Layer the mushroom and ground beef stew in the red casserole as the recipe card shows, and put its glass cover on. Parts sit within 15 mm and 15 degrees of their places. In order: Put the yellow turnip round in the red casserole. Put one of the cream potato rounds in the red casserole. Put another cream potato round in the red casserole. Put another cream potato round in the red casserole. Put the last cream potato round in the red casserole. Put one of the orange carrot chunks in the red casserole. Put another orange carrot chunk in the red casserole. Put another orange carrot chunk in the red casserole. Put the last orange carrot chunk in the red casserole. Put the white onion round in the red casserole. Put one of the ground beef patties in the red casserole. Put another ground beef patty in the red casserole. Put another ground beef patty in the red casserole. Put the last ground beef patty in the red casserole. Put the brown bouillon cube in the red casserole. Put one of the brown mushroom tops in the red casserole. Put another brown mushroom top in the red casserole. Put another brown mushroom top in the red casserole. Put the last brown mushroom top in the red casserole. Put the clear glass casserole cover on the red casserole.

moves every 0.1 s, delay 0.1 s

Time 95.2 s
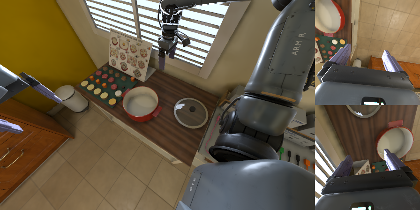C560 R512595370500600500446500416094e575511328 L419565280500600500446500416094e458508213 E443560

hold
R500498500 L500498500
R500492500e500492500 L500492500e500492500
R500484500e500483500 L500484500e499483500
R500477500e500478500 L500477500e501479501
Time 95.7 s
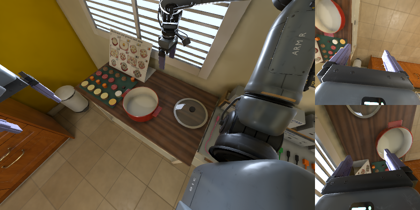C560 R512594370500600500446500416094e574512328 L419565280500600500446500416094e459509213 E443560

R500474500e500478498 L500474500e505479503
R500477500e499479499 L500477501e504480502
R500480500e500480500 L500480501e501480500
R500481500e500480500 L500481500e499480500
